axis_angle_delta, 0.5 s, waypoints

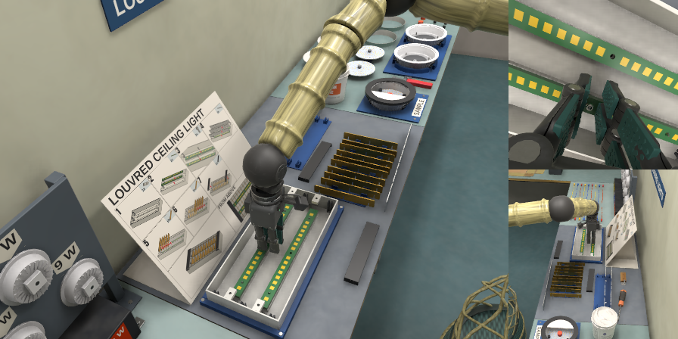R 753 159 38, 0 0 -100, 2 100 0, 17. Camera 515 742 812, 31 -69 -66, -94 -34 -8

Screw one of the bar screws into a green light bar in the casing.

position: 0.3 -1.0 0.0; rotation: 0.00 0.00 1.00 45.4
